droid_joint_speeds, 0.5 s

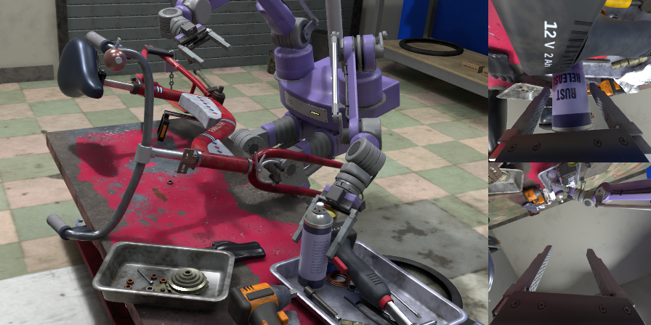R joints -22 40 87 82 65 -75, 588 299 423, 2 99 -14, -90 8 43, 70. L joints 47 66 105 47 44 -53, 601 747 106, 72 18 -67, -24 97 0, 80. Torso joints 23. Camera 1435 1598 815, -54 -74 -40, -82 57 6

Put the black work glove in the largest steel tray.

[0.00, 0.00, 0.00, 0.00, 0.00, 0.00, 0.13, 0.09, -0.50, 0.25, 0.01, 0.11, -0.08, 0.00, 0.000]
